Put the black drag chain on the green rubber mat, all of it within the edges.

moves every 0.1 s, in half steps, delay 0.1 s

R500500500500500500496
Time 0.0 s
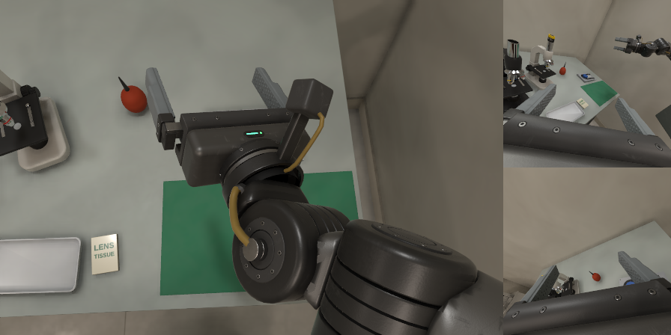C572 R484589304463529588588541524110e567554217 L357613238575519563566479428110e294629141

R505510504499498498500
R510524510500492496486
R518546520501484490500
R527570529502476487489
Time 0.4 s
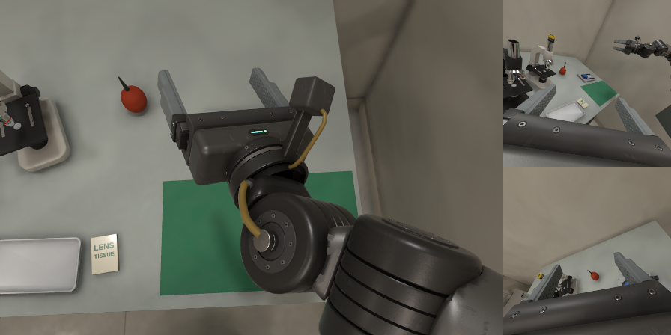C572 R485594306459530586588538529096e570561217 L357613238575519563566479428110e294629141

R535586536502472483500
R538596536501468481489
R539600538503466480500
R539602538503466480489
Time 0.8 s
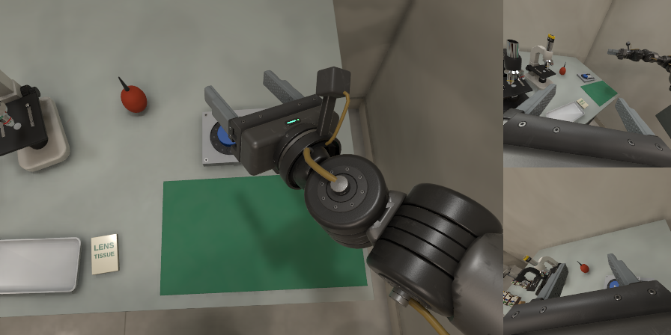C572 R493615315444536575583526550067e573572216 L357613238575519563566479428110e294629141

R541602539502466478500
R541602539502466478489
R541602539500466479500
R540602537500466479488
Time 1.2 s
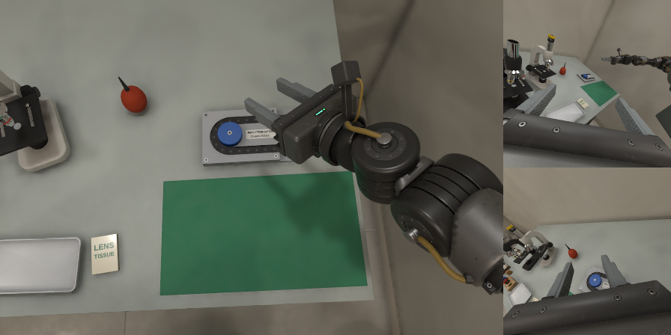C572 R501632322434543562573515567052e571577225 L357613238575519563566479428110e294629141

R540602537502466478500
R541602539503466480490
R541602539501468481500
R540604537501468481497
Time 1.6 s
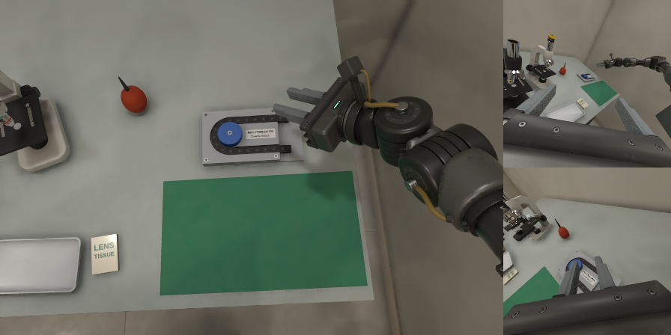C572 R509653329428551546556505583030e565585239 L357613238575519563566479428110e294629141

R525598534500474484500
R501592531501484488500
R484576525501492493500
R479554516
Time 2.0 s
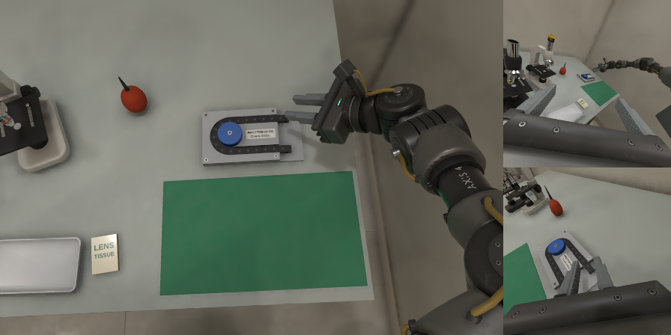C572 R510673336426557536544500590027e556596251 L357613238575519563566479428110e294629141

R486528508
hold
R500500500
hold
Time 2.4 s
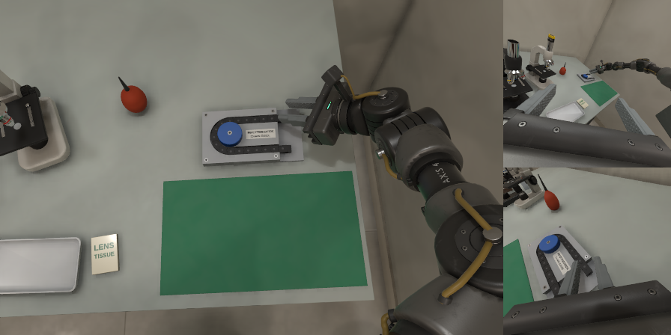C572 R509675337427557536544500590027e554599253 L357613238575519563566479428110e294629141

hold
R500506496
R501512493
R501516493500498500500
R498518496
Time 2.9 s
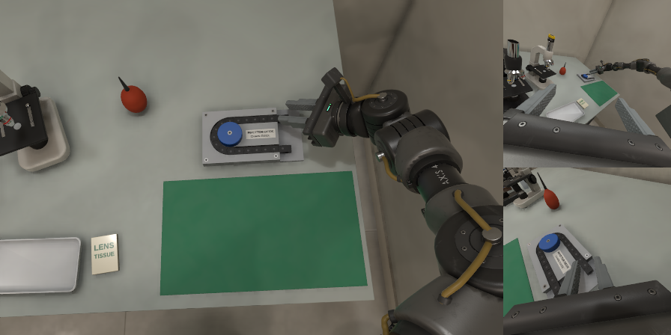C572 R509677336427557536544500590027e554600253 L357613238575519563566479428110e294629141

R499518498
R499514498500500500494
R498508496
R497502495
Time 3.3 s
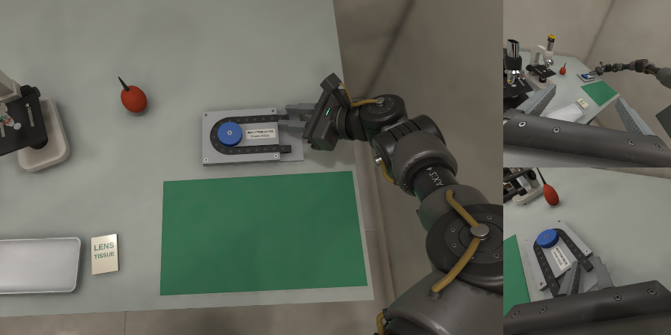C572 R509680335426557536544500590023e553601254 L357613238575519563566479428110e294629141

R497500495
hold
R499500498
hold
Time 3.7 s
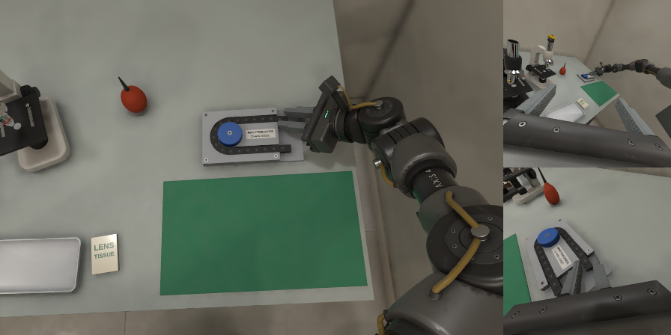C572 R508680335426557536544500590021e554601254 L357613238575519563566479428110e294629141

R499500498500500500479
hold
hold
R500498500
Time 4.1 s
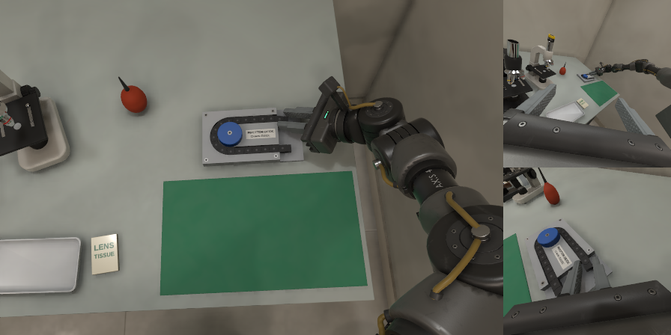C572 R508680334426557536544500590014e554601253 L357613238575519563566479428110e294629141

hold
hold
R500494500
R500484500
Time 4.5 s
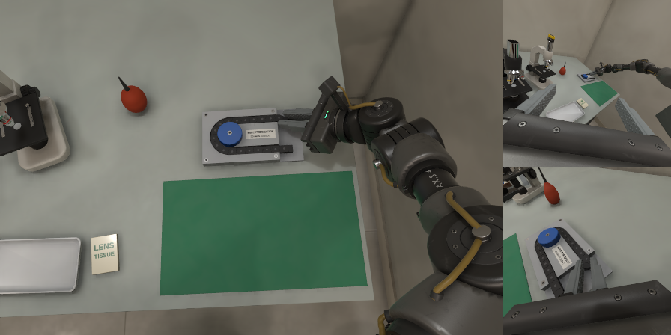C572 R508680334426558536544500590014e554601253 L357613238575519563566479428110e294629141

R500472500
R500462500
R500460500
R500466500
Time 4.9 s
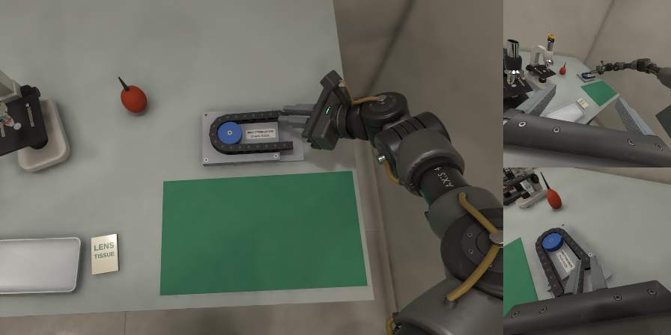C572 R508673334426557536544500590014e556597251 L357613238575519563566479428110e294629141

R500478500
hold
hold
R499500498
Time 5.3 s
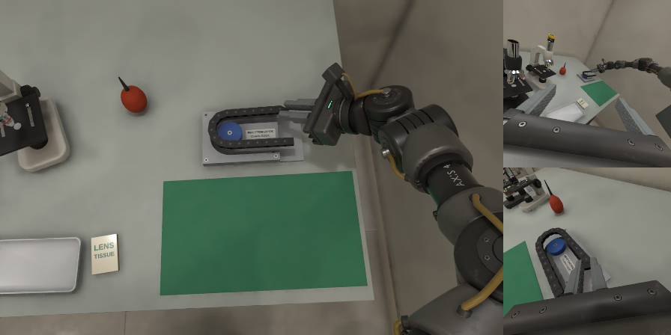C572 R508671334426557536544500590014e557595251 L357613238575519563566479428110e294629141

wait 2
R500500487500502500500
R503500471500504500500
R506498452500506500500
R508496434501506502500
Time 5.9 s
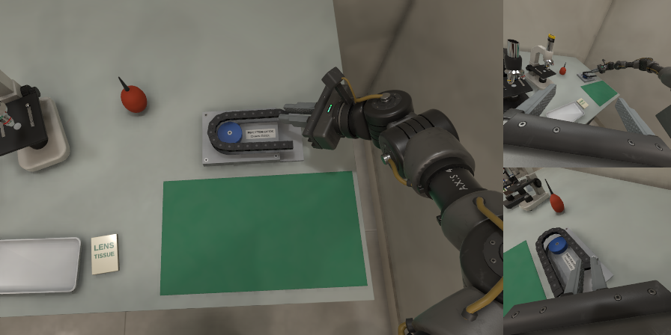C572 R509671331427558537545500589014e559592247 L357613238575519563566479428110e294629141

R508498414501506502500
R508496400500508500500e535452443
R509496395500510500500
R509496395499510503500
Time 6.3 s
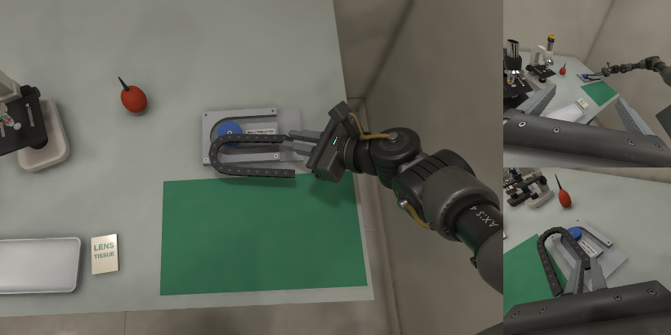C572 R510670314430558541550499586014e566583237 L357613238576519563566479428110e294629141

R510500392498510501500
R509500395500508500500
R510506399500508500500
R509518411498508501500
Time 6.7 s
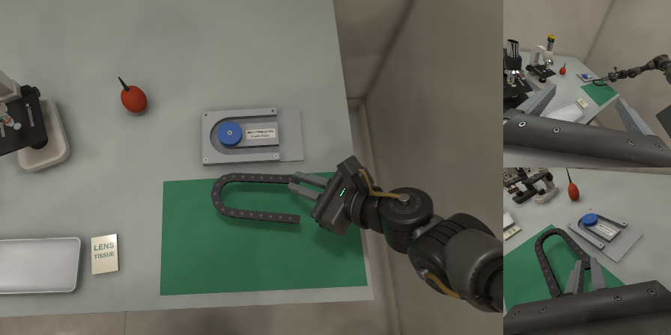C572 R512670293433557546556499583014e569575228 L357613238576519563566479428110e294629141

R505536443
R501548477
R500544496
R500530500
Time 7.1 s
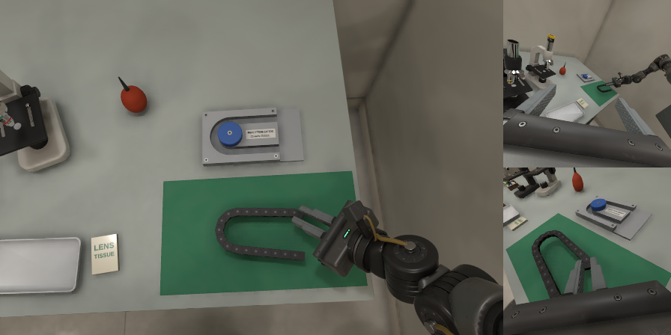C572 R513677283433557548559500581014e569578230 L357613238575519563566479428110e294629141

R500516500
R499510498
hold
R500502500
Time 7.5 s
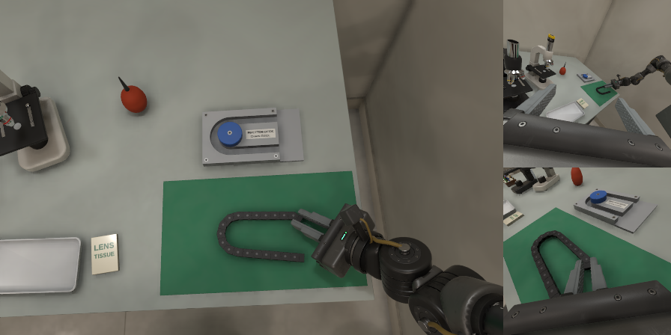C572 R513681283434558548558500581014e568580232 L357613238575519563566479428110e294629141

hold
hold
hold
R500500500502500499520
Re503504494
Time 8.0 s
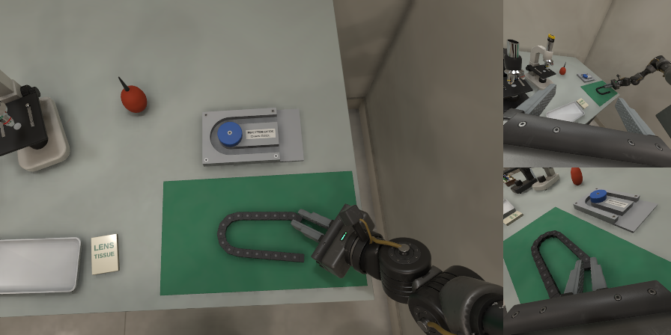C572 R513681283434558548559500581014e568580232 L357613238575519563566479428110e294629141

hold
hold
hold
hold
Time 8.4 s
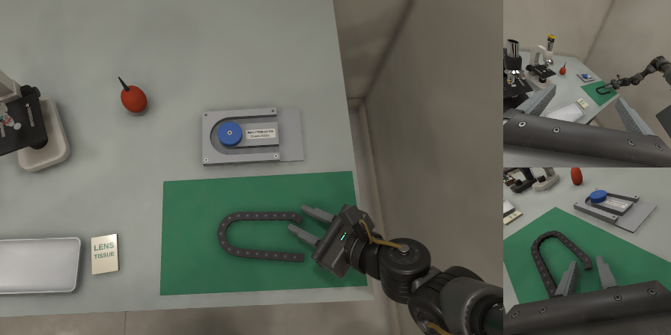C572 R513681283434557548558500581034e569581231 L357613238575519563566479428110e294629141

R500492500500500500504
R500478500
R506460494500500500530
R517442486
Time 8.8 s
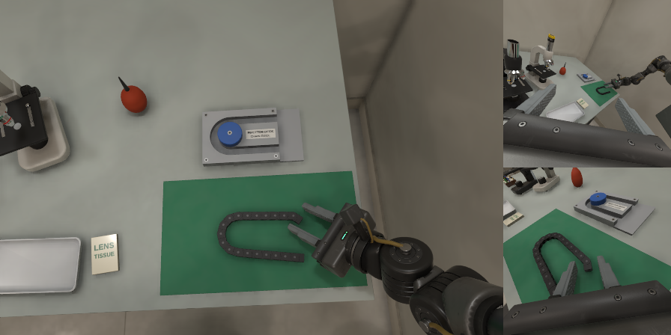C572 R514677282434557548559500581052e569578228 L357613238575519563566479428110e294629141

R527432479500500500540
R531428477500500500532
R527440479498500501529
R520456487
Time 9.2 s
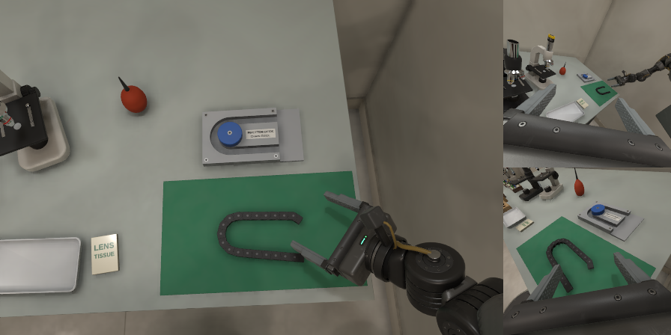C572 R519664278434558548559500581109e571565218 L357613238576519563566479428110e294629141

R511476492
hold
hold
R500500500
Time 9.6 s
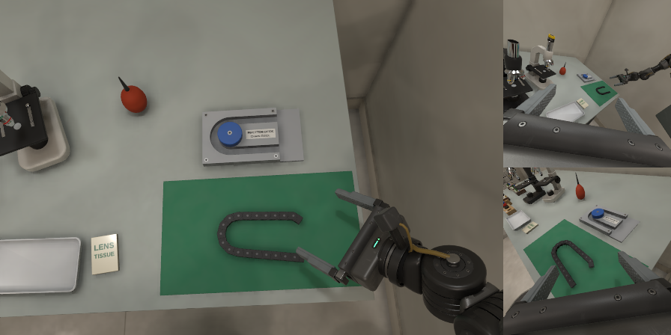C572 R521661277434558548559500581110e570562216 L357613238575519563566479428110e294629141

hold
hold
hold
hold
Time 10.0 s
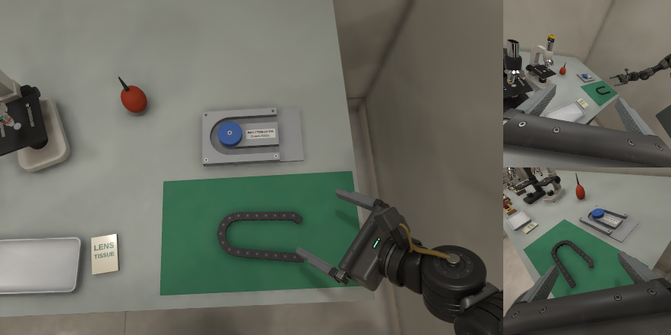C572 R521661277434558548559500581110e570562216 L357613238575519563566479428110e294629141

hold
hold
hold
hold
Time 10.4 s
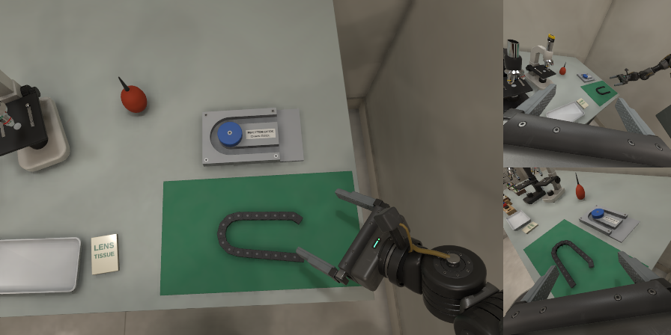C572 R521661277434558548559500581110e570562216 L357613238575519563566479428110e294629141

done
